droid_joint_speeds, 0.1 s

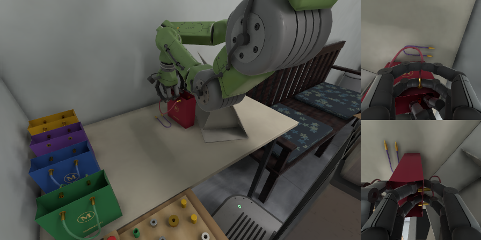R joints -19 32 27 28 139 131 -116, 530 -14 140, -31 1 -95, -4 -100 0, 0, tips 18 -3 145, 18 9 146, -18 9 147, -18 -4 145. L joints -17 5 23 78 138 118 -26, 536 68 127, 18 -1 -98, 98 -6 18, 0, tips 18 7 131, 18 -5 131, -18 -10 130, -18 8 130. Torso joints 820. Base. Camera -17 477 509, 60 -54 -59, -67 -74 -2

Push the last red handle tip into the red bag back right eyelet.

[0.00, 0.01, -0.01, 0.00, 0.00, 0.00, 0.00, 1.00, 0.000, 0.000, 0.000, 0.000, 0.000, 0.000, 0.000, 0.000, 0.000, 0.000, -0.007, 0.012, -0.06, 0.01, 0.00, -0.01, -0.02, 0.01, 0.05, 1.00, 0.000, 0.000, 0.000, 0.000, 0.000, 0.000, 0.000, 0.000, 0.000, 0.000, 0.000, 0.000, 0.000, 0.000, 0.000, 0.00]
